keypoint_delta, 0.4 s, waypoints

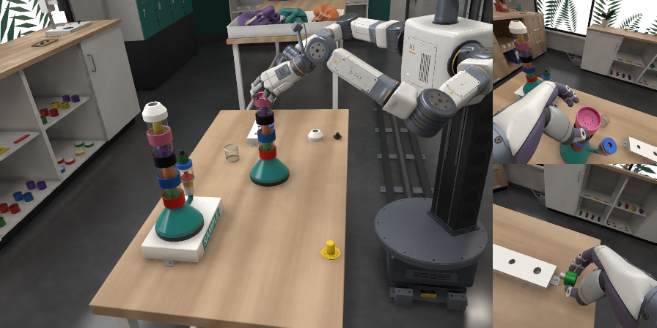R 25 683 1754, -10 92 -38, -97 0 26, 27, tips 15 26 124, 24 68 125, 6 68 125, -10 42 57, -22 41 51. L 16 438 1204, -28 74 61, 91 0 41, 50, tips 15 -15 124, 24 -80 125, 7 -80 125, -10 -40 65, -21 -39 59. Camera 756, -5 49 87, 99 10 0

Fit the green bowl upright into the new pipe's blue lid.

R489458413510516560536516539t501511498i499495499m500494498r500502499l500501499 L523537421507523472521524479t499498500i500504500m500504500r500500501l501501501
